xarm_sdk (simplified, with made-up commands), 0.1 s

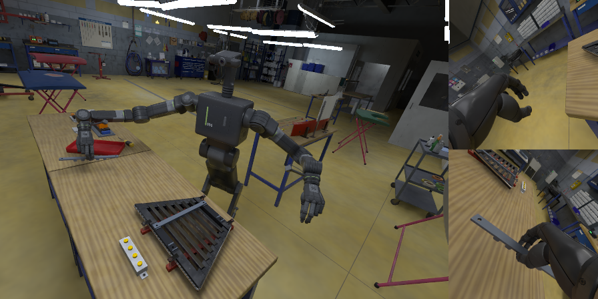R 453 -540 957, 7 10 -99, 54 83 12, 17, tips 14 34 125, 22 67 127, 3 65 126, -10 40 66, -22 39 59. L 332 564 1043, 36 9 -93, -90 -24 -37, 23, tips 16 -28 125, 24 -65 126, 6 -65 125, -10 -40 66, -22 -39 60. Base. Camera 1071 487 1587, -84 -35 -43, -44 88 15
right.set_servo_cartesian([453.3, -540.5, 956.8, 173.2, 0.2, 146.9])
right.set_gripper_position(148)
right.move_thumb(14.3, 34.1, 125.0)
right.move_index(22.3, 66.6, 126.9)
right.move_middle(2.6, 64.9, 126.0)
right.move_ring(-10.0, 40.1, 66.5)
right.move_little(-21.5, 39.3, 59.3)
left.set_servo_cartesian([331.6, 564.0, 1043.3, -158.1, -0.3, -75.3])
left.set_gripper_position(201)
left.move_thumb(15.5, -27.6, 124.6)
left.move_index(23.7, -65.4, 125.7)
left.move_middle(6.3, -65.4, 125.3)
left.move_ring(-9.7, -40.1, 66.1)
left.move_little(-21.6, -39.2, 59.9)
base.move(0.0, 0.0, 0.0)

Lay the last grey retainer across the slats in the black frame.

right.set_servo_cartesian([453.6, -540.3, 964.7, 173.0, 0.1, 146.9])
right.set_gripper_position(19)
right.move_thumb(14.2, 43.2, 122.6)
right.move_index(22.2, 63.9, 126.1)
right.move_middle(3.0, 60.0, 124.4)
right.move_ring(-9.9, 40.1, 65.9)
right.move_little(-21.0, 39.1, 59.4)
left.set_servo_cartesian([331.9, 563.8, 1043.4, -158.1, -0.3, -75.3])
left.move_thumb(15.4, -26.9, 124.4)
left.move_index(23.7, -65.3, 125.7)
left.move_middle(6.1, -65.0, 125.3)
left.move_little(-21.4, -39.2, 60.0)
base.move(0.0, -0.1, 0.0)
